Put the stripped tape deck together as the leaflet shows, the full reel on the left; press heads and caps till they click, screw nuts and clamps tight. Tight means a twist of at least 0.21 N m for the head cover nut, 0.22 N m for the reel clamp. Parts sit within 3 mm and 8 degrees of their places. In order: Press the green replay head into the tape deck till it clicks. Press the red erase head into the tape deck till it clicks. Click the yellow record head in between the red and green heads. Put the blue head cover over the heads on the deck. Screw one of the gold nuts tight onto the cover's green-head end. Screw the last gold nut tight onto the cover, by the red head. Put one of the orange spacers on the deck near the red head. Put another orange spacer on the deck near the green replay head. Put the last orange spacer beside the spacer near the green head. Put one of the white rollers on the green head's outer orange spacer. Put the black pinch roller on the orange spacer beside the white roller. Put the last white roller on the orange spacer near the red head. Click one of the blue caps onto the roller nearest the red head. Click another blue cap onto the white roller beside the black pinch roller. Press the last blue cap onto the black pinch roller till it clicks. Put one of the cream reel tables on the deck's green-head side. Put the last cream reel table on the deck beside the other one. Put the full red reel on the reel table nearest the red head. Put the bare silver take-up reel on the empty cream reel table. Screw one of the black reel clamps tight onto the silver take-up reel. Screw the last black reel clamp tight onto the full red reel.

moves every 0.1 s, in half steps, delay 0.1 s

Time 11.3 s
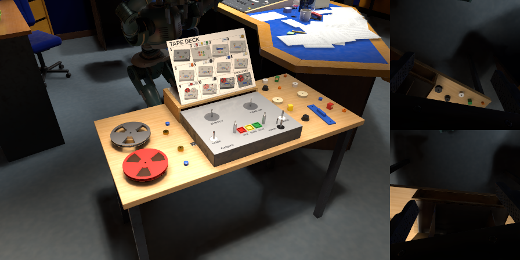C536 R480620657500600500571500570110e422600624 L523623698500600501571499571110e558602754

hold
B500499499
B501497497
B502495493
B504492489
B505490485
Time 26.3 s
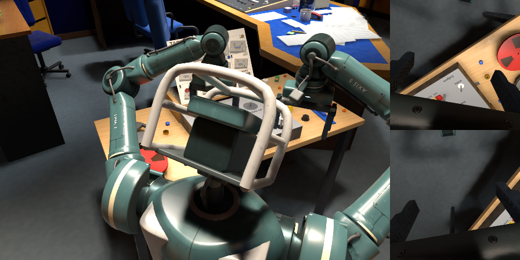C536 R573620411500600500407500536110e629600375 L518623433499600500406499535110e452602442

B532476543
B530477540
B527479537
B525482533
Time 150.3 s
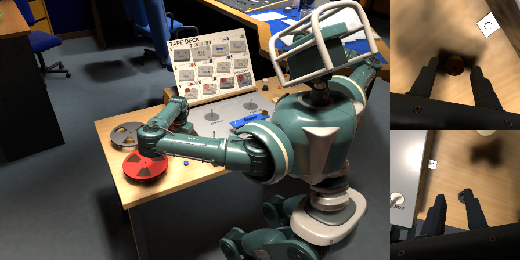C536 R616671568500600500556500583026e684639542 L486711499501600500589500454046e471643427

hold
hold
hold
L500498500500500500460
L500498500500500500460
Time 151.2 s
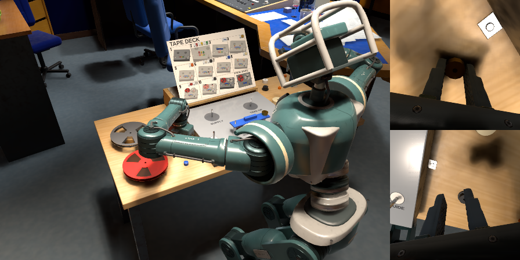C536 R616671568500600500556500583026e684639542 L486711499500600500589500454026e471643427

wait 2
L502484501
L506464501500496500500
L521442503500478500500
L537432506500458500500
L551424508500444500500
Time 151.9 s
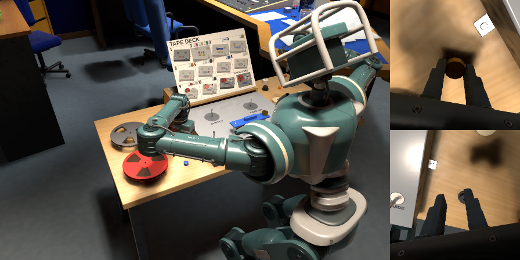C536 R616671568500600500556500583026e684639542 L489703500501600501593500464026e471639428

L562428508500436500500e510456522
L564440509500432500500
L562452508498428499500
L564462509498426499500
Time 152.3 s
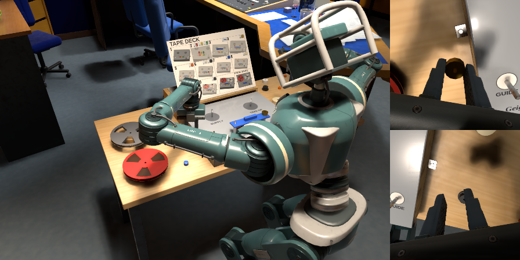C536 R616671568500600500556500583026e684639542 L502689502500600501599500510026e474631433

L566466510500426500500
L566468510500426500500
L566470510500426500500
L567474508500426500500
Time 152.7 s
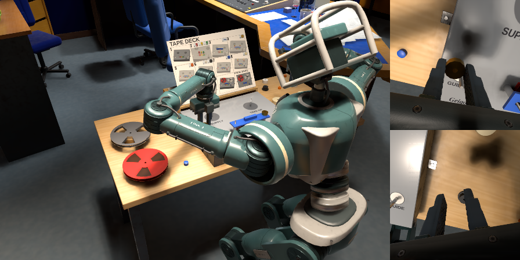C536 R616671568500600500556500583026e684639542 L517681504500600500576500565026e478625440

L567478508500426500500
L564480509501426498500
L564480509501426498500e531466534
L564482509500428500500
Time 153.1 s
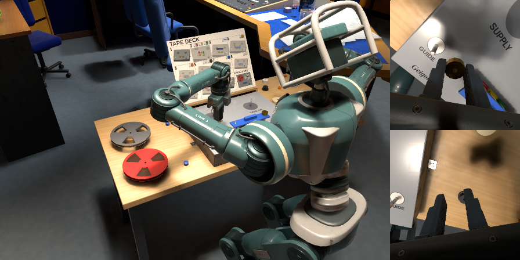C536 R616671568500600500556500583026e684639542 L530677505501600501538499593026e483619448

L562482508500430500500
L551488508500440500500
L539494506500452500500
L525508502501470498500
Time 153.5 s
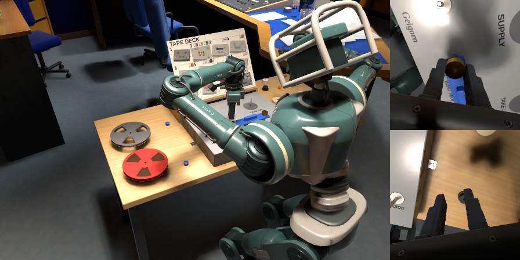C536 R616671568500600500556500583026e684639542 L542674507500600500492500600026e490614454

L514518502501486498500
L504516500
hold
hold
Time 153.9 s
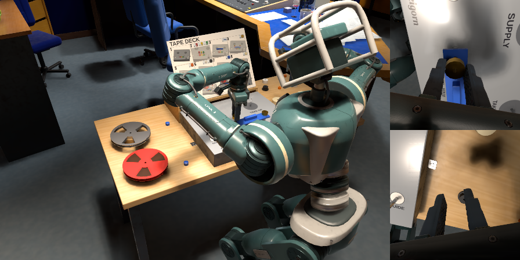C536 R616671568500600500556500583026e684639542 L544676507501600501482500598026e491615455

L500500500
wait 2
L502508501
L503516503
L503520503
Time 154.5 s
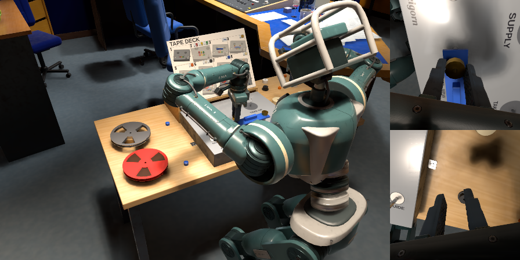C536 R616671568500600500556500583026e684639542 L545678507501600500482500598026e491615456

L501516503
L500512500
hold
hold
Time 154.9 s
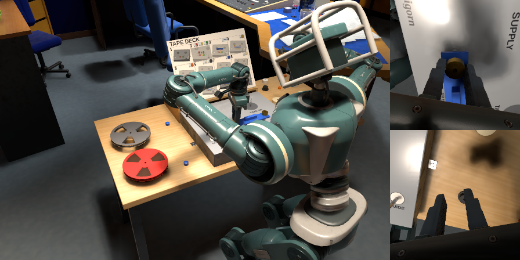C536 R616671568500600500556500583026e684639542 L545681508501600501482500598026e491617456

hold
L500504500
L500510500500506500500
L500508500500544500500
L502506501500584500500
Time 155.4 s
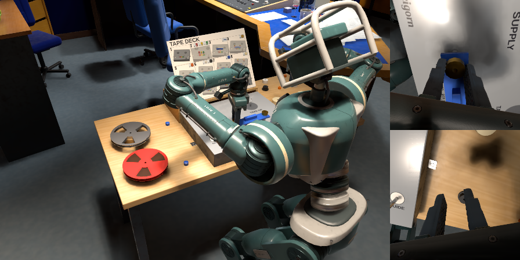C536 R616671568500600500556500583026e684639542 L545681508501600501494500600026e490618456

L502506501500604500500
L502506501500610500500
L502506501500610500500
L502506501500610500500
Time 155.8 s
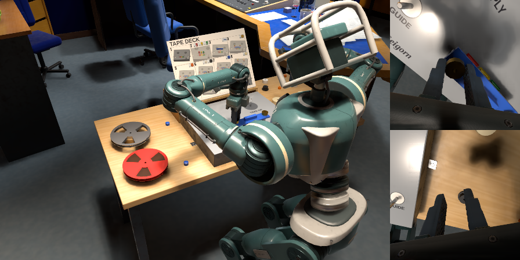C536 R616671568500600500556500583026e684639542 L544681508501600500565499576026e489622457

L502506501500610500500
L502506501500610500500
L502506501500610500500
L502506501500610500500e500514504
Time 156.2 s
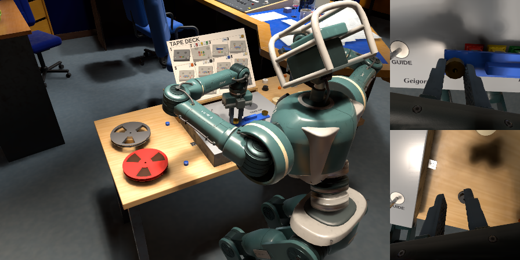C536 R616671568500600500556500583026e684639542 L544681508501600500600499507026e488626458

L502506501501612498500
L502506501501610498500
L502506501500610500500
L502506501500610500500
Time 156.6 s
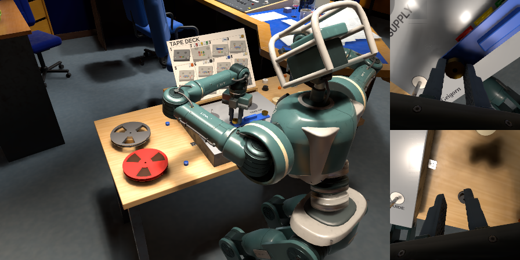C536 R616671568500600500556500583026e684639542 L544681508501600500575500434026e488629458

L504506502500610500500
L504506502500610500500
L504506502501610498500
L502506501501610498500
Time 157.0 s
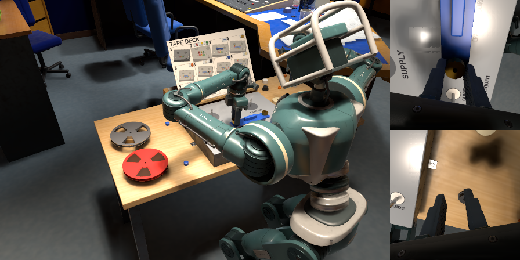C536 R616671568500600500556500583026e684639542 L544681508501600500506500400026e488632459

L502506501500610500500
L503506499500610500500e501508503
L504506500500610500500
L503506499498610499500
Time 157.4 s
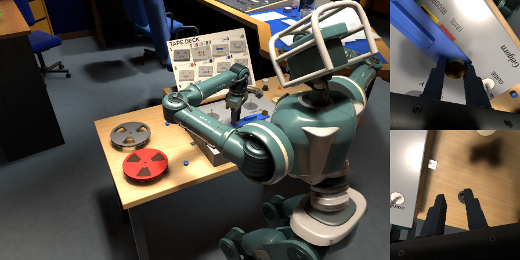C536 R616671568500600500556500583026e684639542 L544681508500600501433501426026e488633459

L503506499498610499500
L503506499498610499500
L503506499500612500500
L503506499500610500500
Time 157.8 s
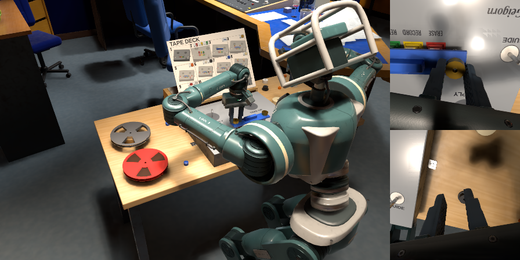C536 R616671568500600500556500583026e684639542 L544681508500600501400500495026e488636459

L503506499498610499500
L503506499498602499500
L503506499500566500500
L503506499500528500500
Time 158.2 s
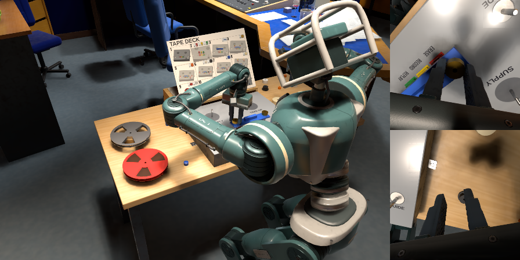C536 R616671568500600500556500583026e684639542 L544681508500600501419500559026e488637460

hold
hold
L503506499498500499515
hold
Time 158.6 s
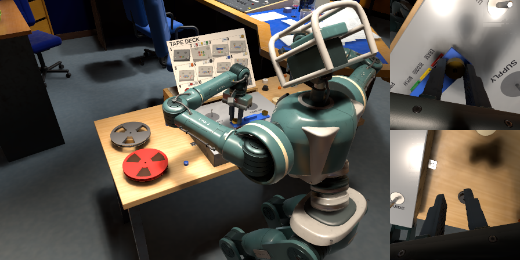C536 R616671568500600500556500583026e684639542 L545682508501600500420500560029e488637460

L502504501
hold
L500500500500494500500
L500500500500458500500
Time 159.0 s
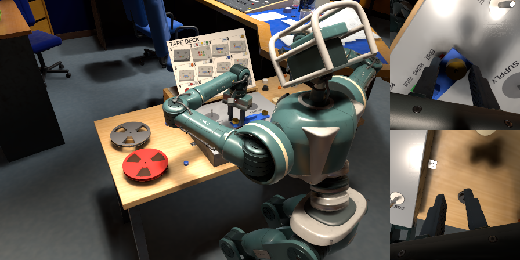C536 R616671568500600500556500583026e684639542 L545682508501600500419501559041e488638460

L500500500500418500500
L500500500500398500500
L498500499500396500500e501484498
L498498499500396500500
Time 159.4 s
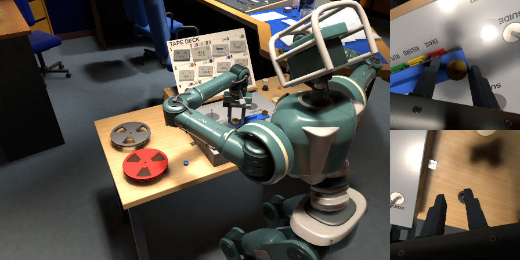C536 R616671568500600500556500583026e684639542 L545682508501600500400501496041e488636459

L500498500500396500500
L500500500500396500500
L500500500500394500500
L500500500500394500500
